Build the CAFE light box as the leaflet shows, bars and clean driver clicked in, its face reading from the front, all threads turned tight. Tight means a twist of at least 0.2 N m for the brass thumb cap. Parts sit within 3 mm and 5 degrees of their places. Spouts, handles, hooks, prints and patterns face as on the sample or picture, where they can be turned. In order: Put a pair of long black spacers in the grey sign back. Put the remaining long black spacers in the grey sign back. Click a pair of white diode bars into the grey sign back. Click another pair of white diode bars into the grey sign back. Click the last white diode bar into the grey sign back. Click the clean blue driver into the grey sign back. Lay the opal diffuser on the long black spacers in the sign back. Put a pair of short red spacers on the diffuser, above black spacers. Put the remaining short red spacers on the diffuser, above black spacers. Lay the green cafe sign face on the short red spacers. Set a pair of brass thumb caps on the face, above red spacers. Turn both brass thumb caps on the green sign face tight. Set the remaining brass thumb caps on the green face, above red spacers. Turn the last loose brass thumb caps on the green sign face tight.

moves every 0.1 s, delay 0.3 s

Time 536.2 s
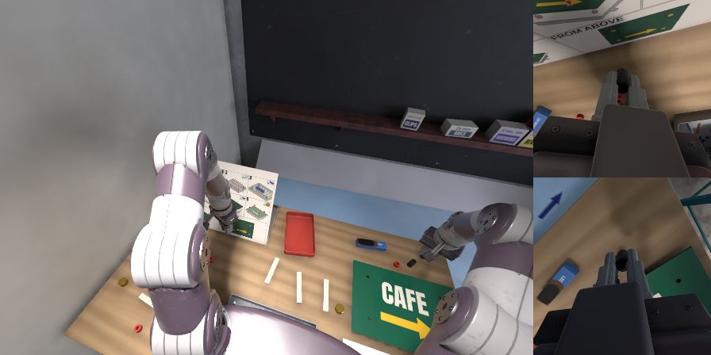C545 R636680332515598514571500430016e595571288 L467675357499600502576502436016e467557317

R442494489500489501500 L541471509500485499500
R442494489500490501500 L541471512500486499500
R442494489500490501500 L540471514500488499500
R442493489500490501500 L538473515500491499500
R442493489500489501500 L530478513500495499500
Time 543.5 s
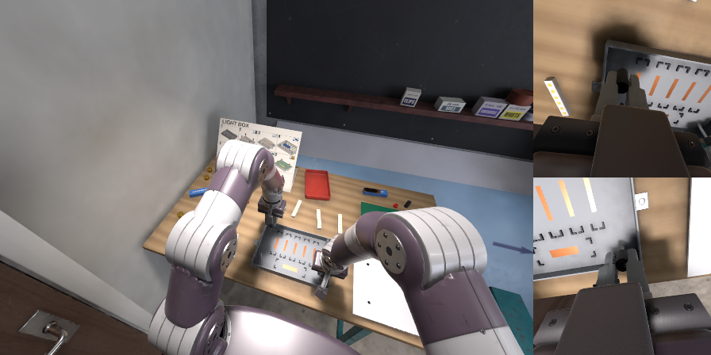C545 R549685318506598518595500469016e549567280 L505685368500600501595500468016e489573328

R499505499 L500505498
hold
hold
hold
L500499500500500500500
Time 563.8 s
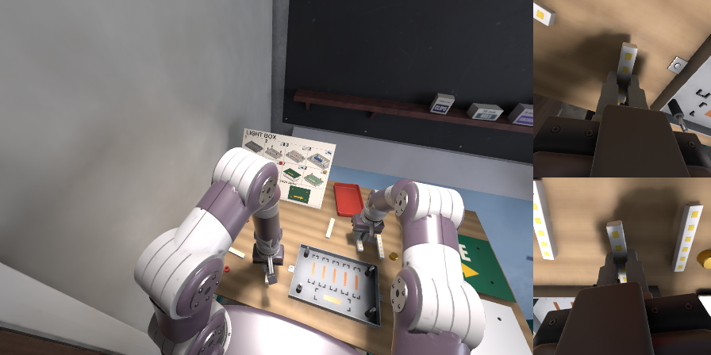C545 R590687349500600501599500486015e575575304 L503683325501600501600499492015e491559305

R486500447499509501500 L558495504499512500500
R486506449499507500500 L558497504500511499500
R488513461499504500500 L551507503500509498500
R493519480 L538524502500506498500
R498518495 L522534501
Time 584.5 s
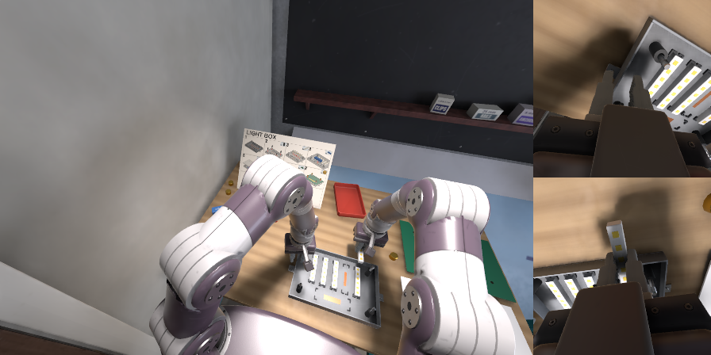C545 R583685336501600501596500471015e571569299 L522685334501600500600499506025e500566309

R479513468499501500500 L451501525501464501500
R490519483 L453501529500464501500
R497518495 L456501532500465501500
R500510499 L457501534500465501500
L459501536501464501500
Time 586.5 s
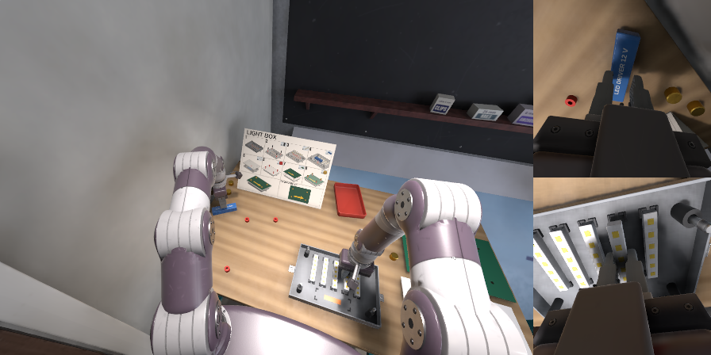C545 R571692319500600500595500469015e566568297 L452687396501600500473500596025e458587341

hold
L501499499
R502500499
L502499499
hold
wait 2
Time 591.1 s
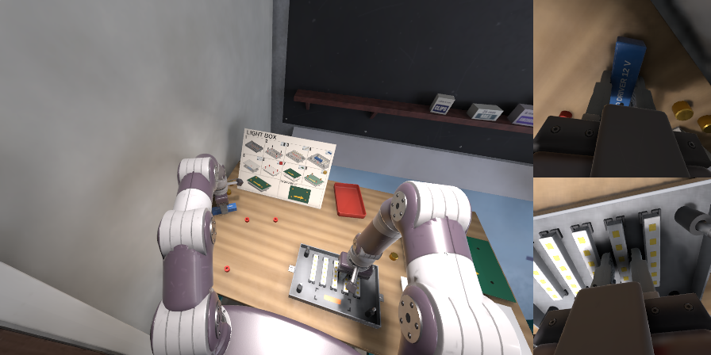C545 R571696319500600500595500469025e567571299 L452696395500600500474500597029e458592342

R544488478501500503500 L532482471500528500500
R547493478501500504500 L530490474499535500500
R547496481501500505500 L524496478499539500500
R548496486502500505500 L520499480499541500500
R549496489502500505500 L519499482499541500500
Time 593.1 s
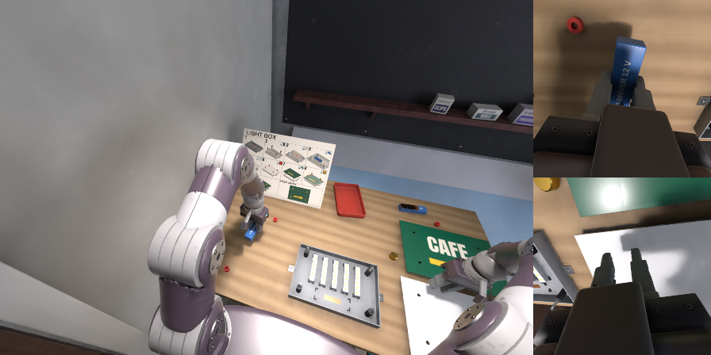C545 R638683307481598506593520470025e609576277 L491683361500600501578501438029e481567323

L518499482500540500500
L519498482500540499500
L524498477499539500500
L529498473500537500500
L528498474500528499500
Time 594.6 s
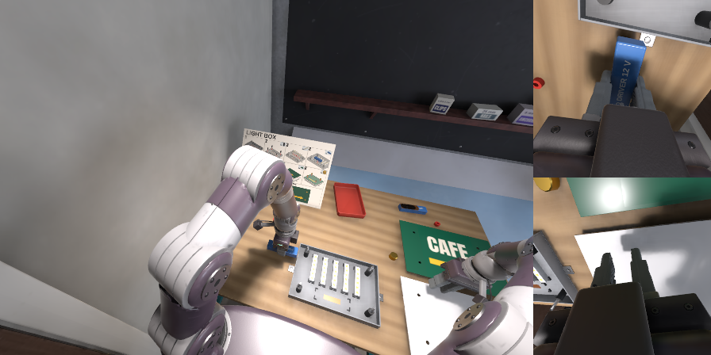C545 R638684307481598506593520470025e609576277 L515682340500600500468501405029e495564311

R498498500 L497499500
hold
hold
R498499499
hold
B499498500
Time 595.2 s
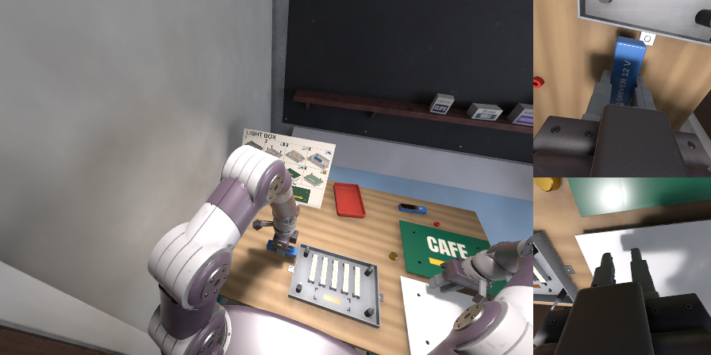C545 R637683307481598506593520470025e609576277 L514682340500600500468501405029e494564312

B496490500
B490478500
B484465500
R503500496501500501500 L503498496 B480455500
B477447500
B474443500
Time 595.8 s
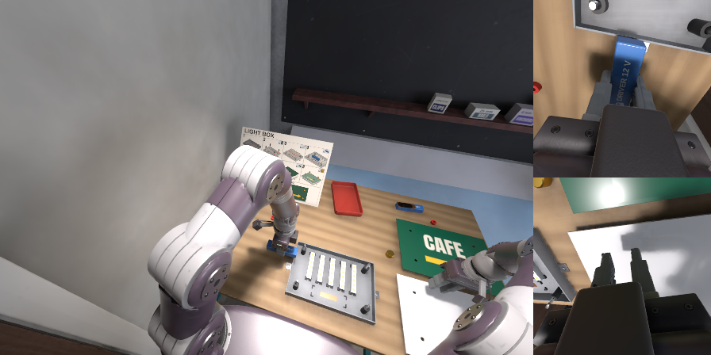C545 R638683306482598505594519470025e610576275 L515682339501600500468500405029e496564310

B474442500
B475445500
B478451500
B482460500
B487471500
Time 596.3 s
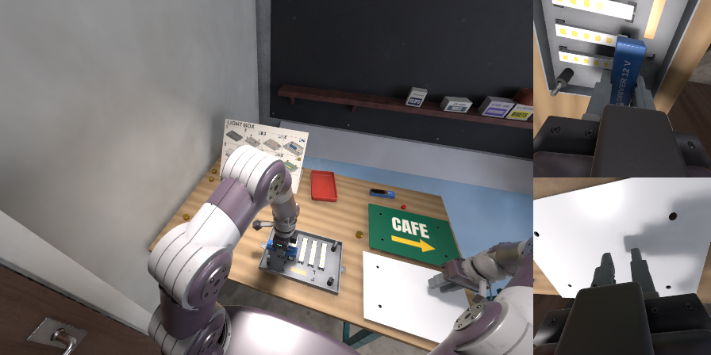C545 R637683307481598506593520470025e609576278 L514682340500600501468501405029e494564312

B493484500
hold
hold
hold
hold
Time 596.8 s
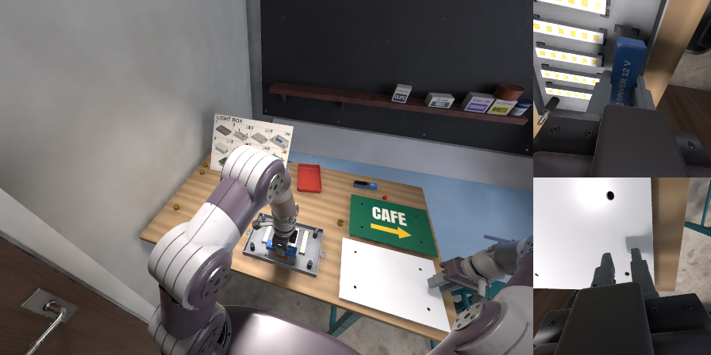C545 R636683308481598506593520470025e607576279 L513682341500600501468501405029e493564313

hold
hold
hold
hold
R498506502500500500540 L498509500
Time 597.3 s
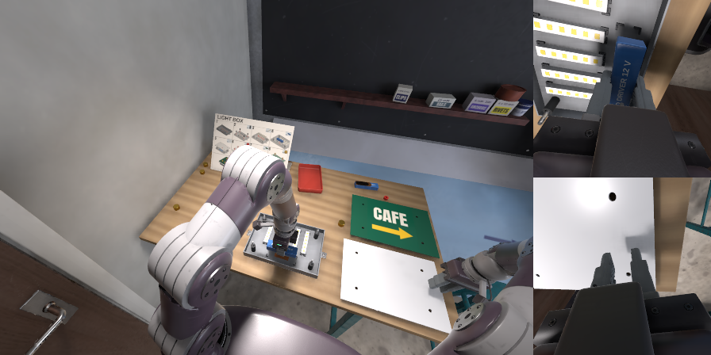C545 R637683307481598506593520470025e609576277 L514682340500600501468501405029e494564312

R499512504500500500540 L498518501
R499510503500500500540 L499520501
R499503501500500500529 L499516501
R499499500 L498509500
hold
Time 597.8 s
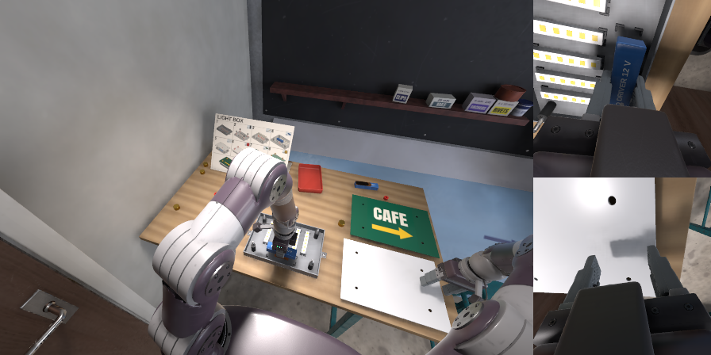C545 R637687308480598506593520470083e610579279 L514688340500600500468500405029e496568315

hold
L499499500
hold
hold
L500502498
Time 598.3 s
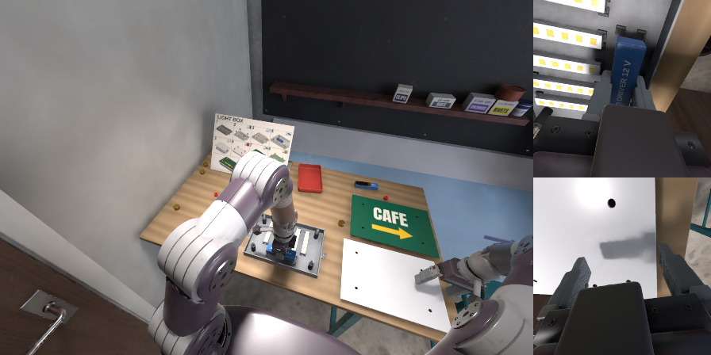C545 R637687309480598506593521470094e610579279 L514691341500600500468501405029e497570316

L502505498
L501506498
L500504499
L499504500
L499505500
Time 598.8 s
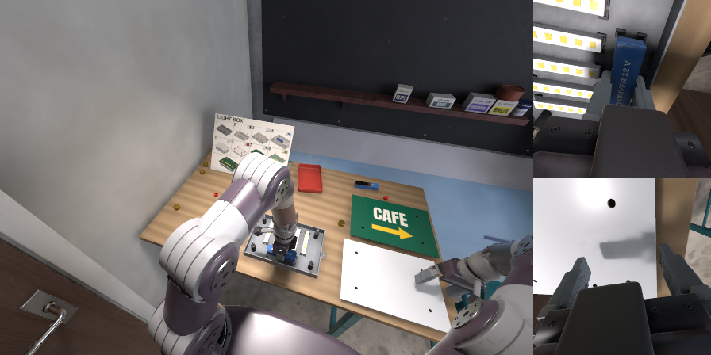C545 R637687308480598506593520470094e610579279 L515693340500600500468500405029e498572316

L499506499
L499505499
L499506500
L499508500
L499510500
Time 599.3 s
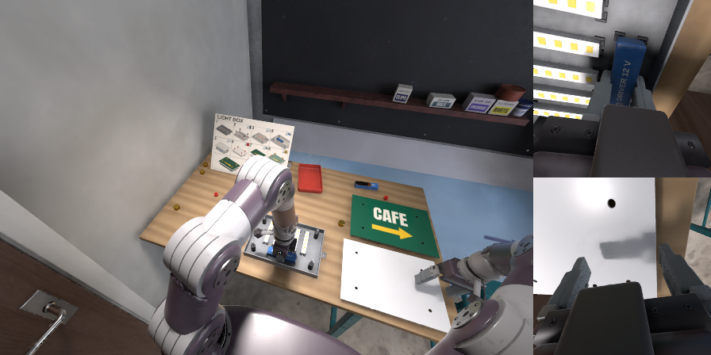C545 R637687309480598506593520470094e610579279 L515696340500600501468501405029e499574318

L499512500
L499512500
L499511500
L499507500
L499503500
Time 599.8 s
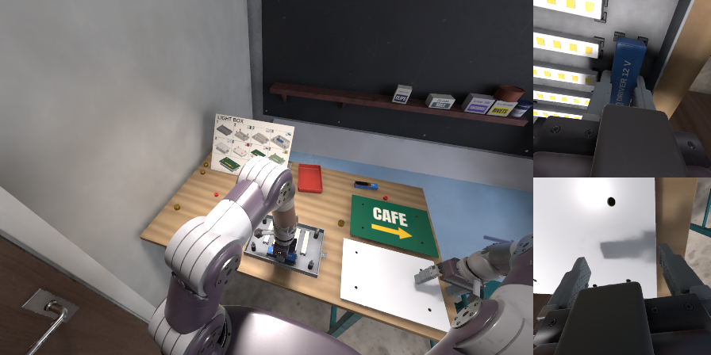C545 R637687309480598506593520470094e610580280 L515696341500600501468501405029e499575319

L499500500
L499498500
L499497500
hold
hold
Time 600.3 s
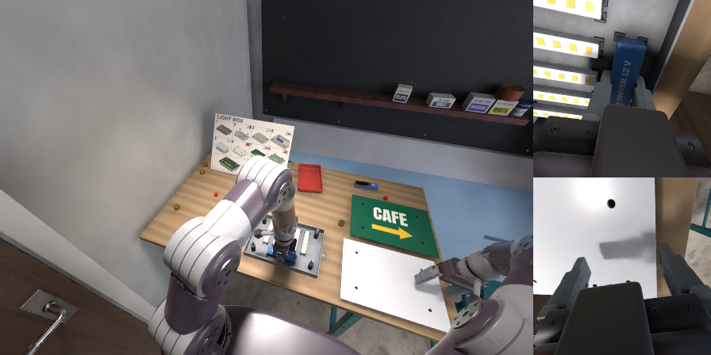C545 R637687309480598506593521470094e610579279 L515696340500600501468501405029e499574318

L499499499
hold
hold
R499499499
L499499499500500500510
L499499499500500500509
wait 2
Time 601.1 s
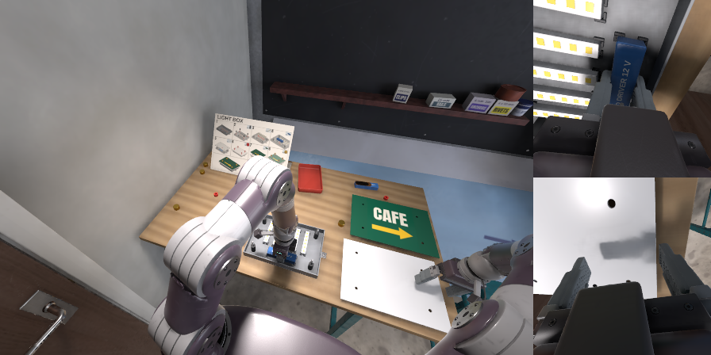C545 R637687308480598506593520470094e610579279 L515696340500600501468501405039e499574317

L499495500
L501482500500499500500
L510472501500495499500
L527471502499486498500
L542477504498475497500
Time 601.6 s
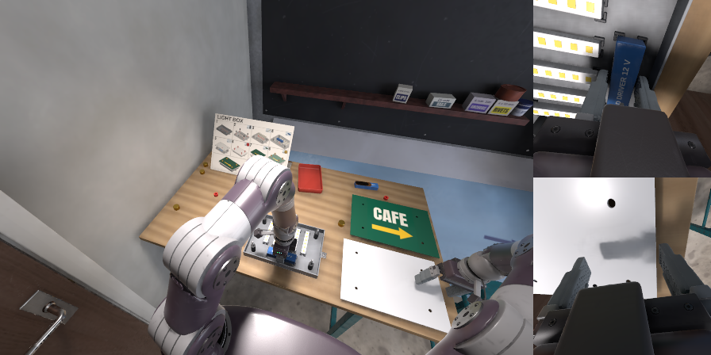C545 R637687308480598506593520470094e610579278 L515693340500600501469501405038e498572316

L549487504497467496500
L549495503496462496500
L548498500496460496500
L548498496496459495500
L547498491495459495500
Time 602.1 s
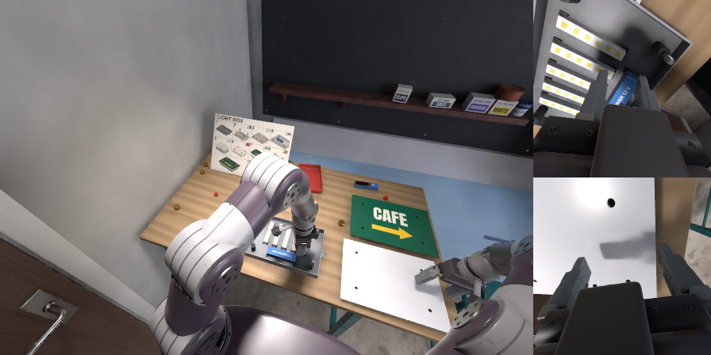C545 R637687308480598506593520470094e610579279 L536683342505600499514498401038e504570312

L546499487494460496500
L545499483493460496500
L546500479493462496500
L547502475493466496500
L543505476495474497500
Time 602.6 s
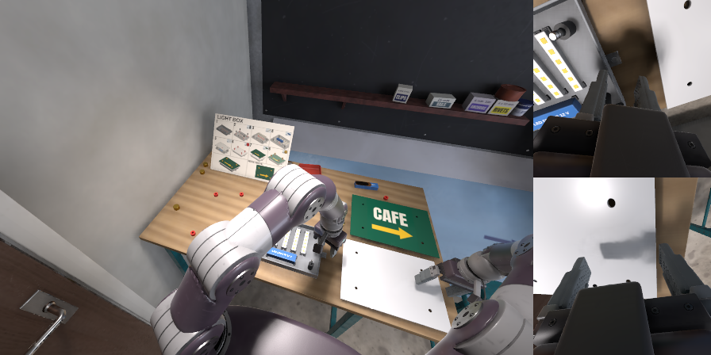C545 R637687308480598506593520470094e610579279 L561682337514599496576487436038e515575309

L531511483497486498500
L517513490498495498500
L506509496
L500503498500500499500
L499500499
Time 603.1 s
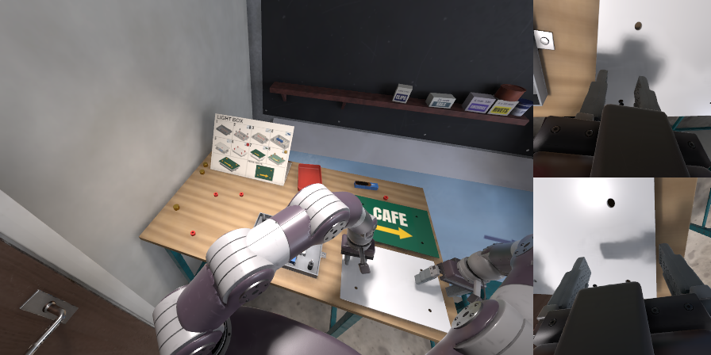C545 R637687309480598506593520470094e609579279 L579686327519598494593480470038e524582305

hold
L499499500500500500540
L498499500500500500540
L498499500500500500540
L499499499500500500523
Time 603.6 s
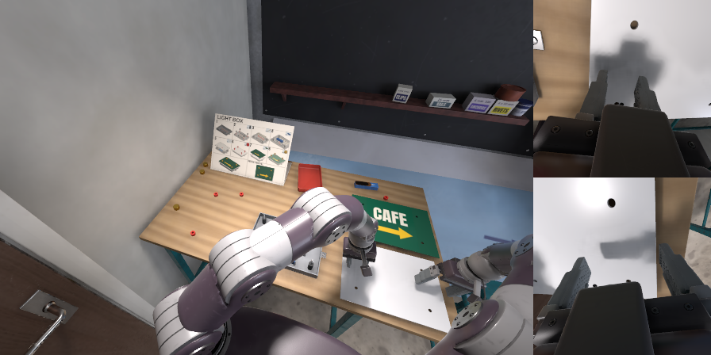C545 R637687308480598506593521470094e610579279 L580687327519598494593480470040e524583305

L499499499
hold
R499501499
R499506498
R500509497 L499502500
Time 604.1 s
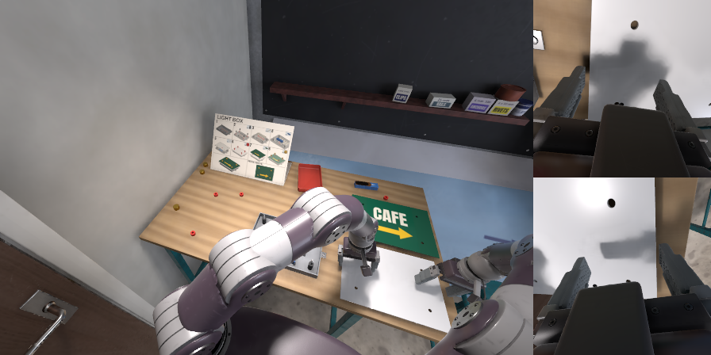C545 R637687308480598506593520470094e610579279 L580687327519598494593480470094e524583305

R500509498 L498510500
R499508499 L497516500
R499509500 L497516499
R497509500 L500511499
R494506501 L504505498
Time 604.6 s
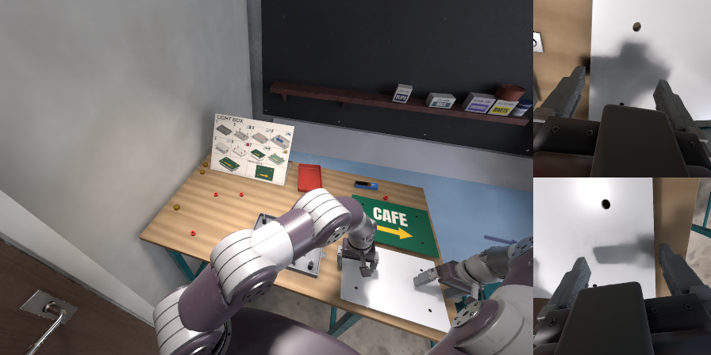C545 R637692308480598506593521470094e611582279 L579691327519598494593480470094e525586305

R491501501 L507502497
R490499502 L508500496
R491499502 L506499497
R490500501500500501500
hold
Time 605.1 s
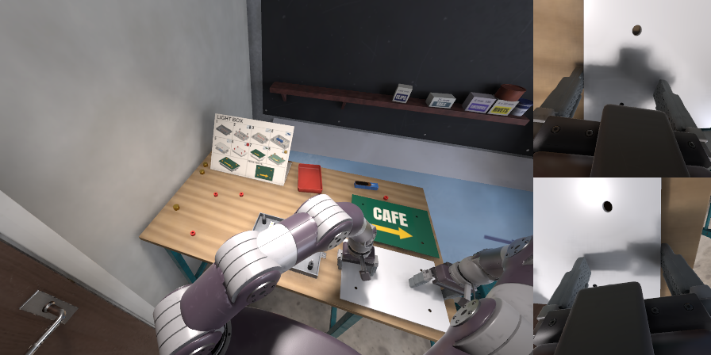C545 R636694309481598506594519470094e611583280 L581695326518598494594481470094e527589305

R491500500 L507497498500500497500
hold
hold
R491492500 L507489498
R490482500 L506479498
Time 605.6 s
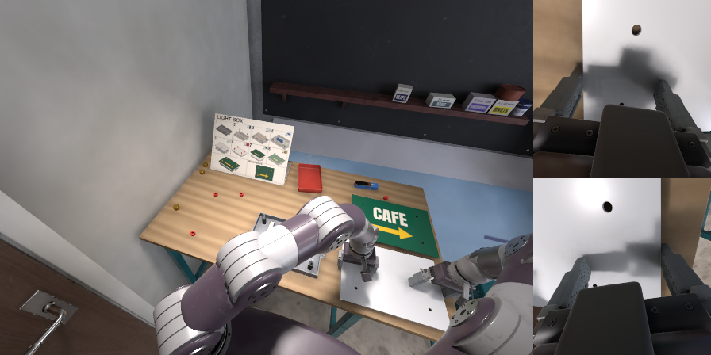C545 R635694309483598506594518471094e610583281 L581695326516598494594483471094e527590305

R486470502 L502466500
R480463504 L496459503
R468464509 L484460507
R457471514 L473467512
R449482517 L465478516
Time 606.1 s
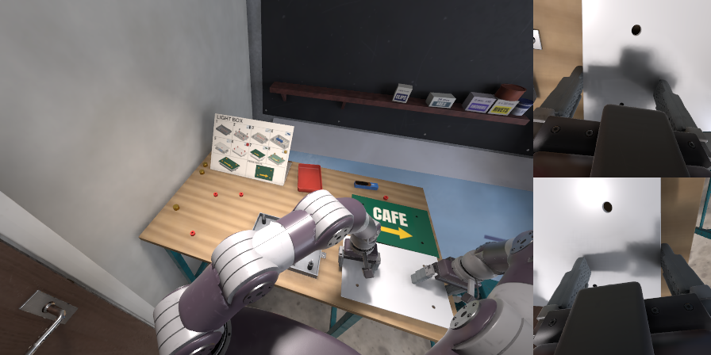C545 R633683310483598506594518471094e605574279 L579684327517598495594482470094e523581304

R445491518 L461487518
R443497519 L458493518
R442498519 L458495518
R442499519 L458496517
R442499518 L458497517
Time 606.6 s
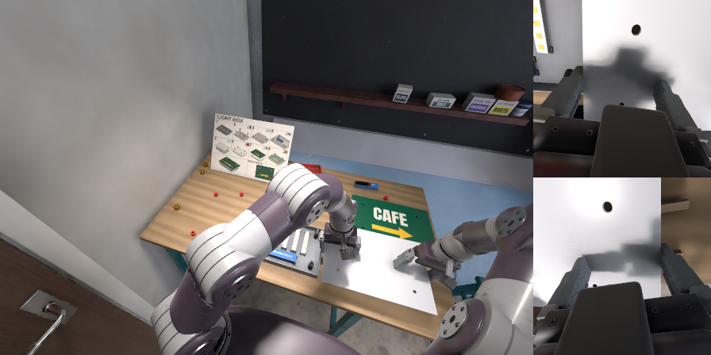C545 R613675318484598506594517470094e592564282 L558675336517598494594482470094e511569308

R442498519 L458497518
R442498519500501503500 L458497518500501498500
R442499519 L457496518
R442498519 L457497518
R443498520 L458497518
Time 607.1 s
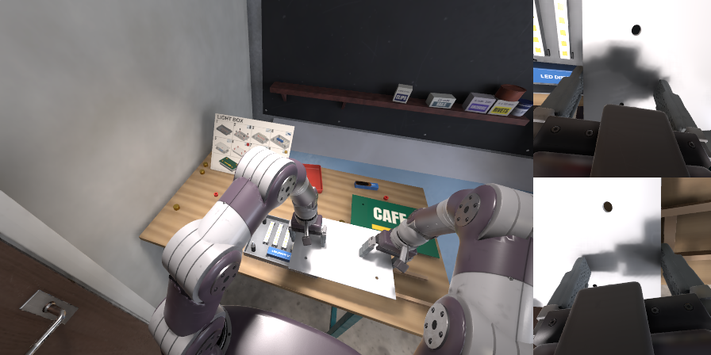C545 R588674328484599506594517470094e578562288 L533675346517598494594482470094e497565313

R444498520 L458498517
R444498520 L458498517
R444499520 L459500516
R448502518 L463502514
R455504516 L470505512
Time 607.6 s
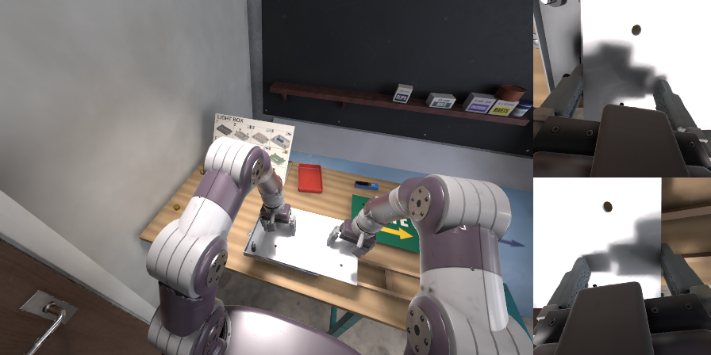C545 R562674338484599506594517469094e564562293 L508674356517598494593482469094e483563319

R469508511501500504500 L483509506
R482510506 L495511501
R490506503 L504508497
hold
hold
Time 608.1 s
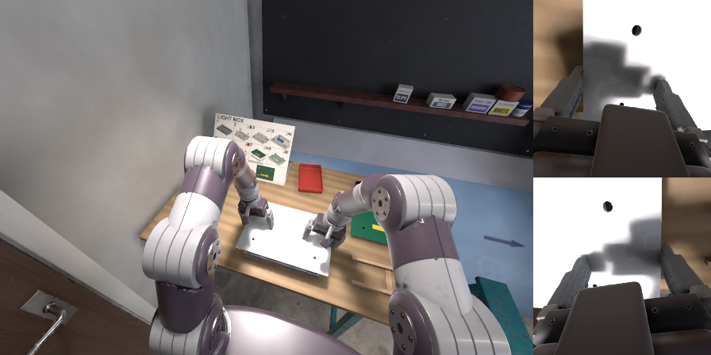C545 R547678344484598506593517469094e556566298 L493678363517598494593482469094e475566324

hold
L506499496
R493499502
R494502502 L508502496
R495505502 L508505496
R494505502 L508505496
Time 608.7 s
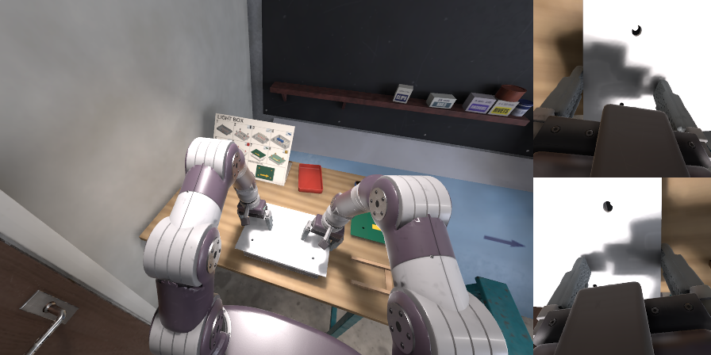C545 R546679344483598506593518469094e555567299 L492679363517598495593483469094e475567324

R494503502 L507504496
R493502501 L507504496
R493503501 L507504495
L507503496
L507501496
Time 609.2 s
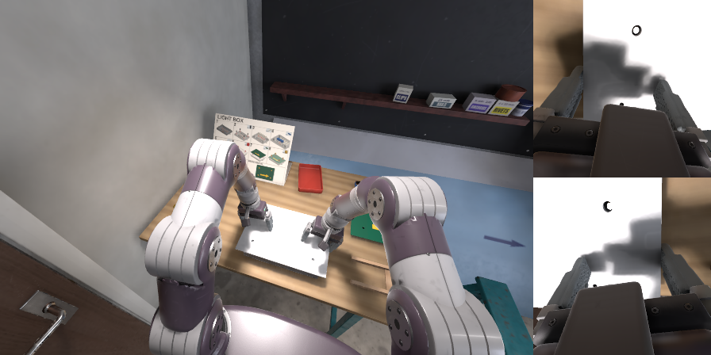C545 R547682344483598506593518469094e556569300 L492681363517598495593483469094e475569325

hold
hold
R493502502 L507503496
R493506502 L507507496
R493510502 L507511496
R493510502 L507512496
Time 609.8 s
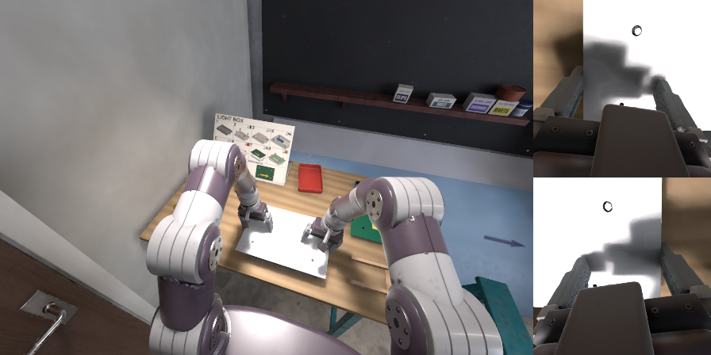C545 R547683344483598506593518469094e556570301 L492683363517598495593483469094e476570326

R493509502 L507510496
R493506502 L507506496
L507503496
hold
hold
